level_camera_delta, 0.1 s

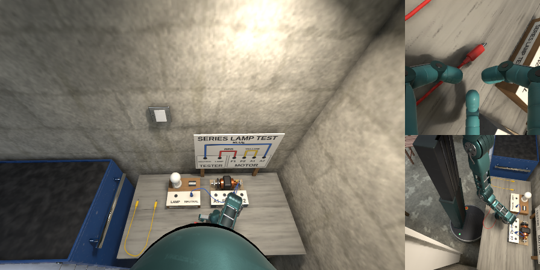R 11 919 214, -60 79 15, -18 -31 93, 28, tips 0 -23 136, 19 11 136, -19 11 136. Base. Camera 955, 0 74 67, 100 0 0

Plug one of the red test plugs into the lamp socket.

R500500500500500499501t500500501i500500500m500500500
